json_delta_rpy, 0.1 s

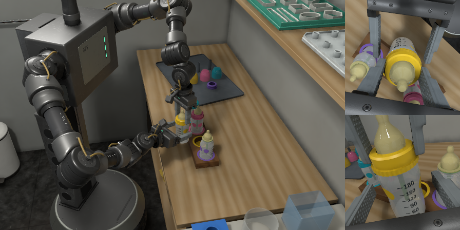R 513 -25 952, 44 87 -20, 89 -45 0, 88. L 517 -18 1010, 0 0 -100, -84 54 0, 52. Base. Camera 854 -1061 1855, -27 75 -61, 94 35 1

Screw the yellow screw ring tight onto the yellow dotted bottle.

{"right": {"position": {"x": -8.3, "y": -14.1, "z": 2.9}}, "left": {"position": {"x": 0.8, "y": 0.8, "z": 0.5}, "rotation": {"roll": 0.1, "pitch": -0.2, "yaw": 8.9}, "grip": 0.40}}
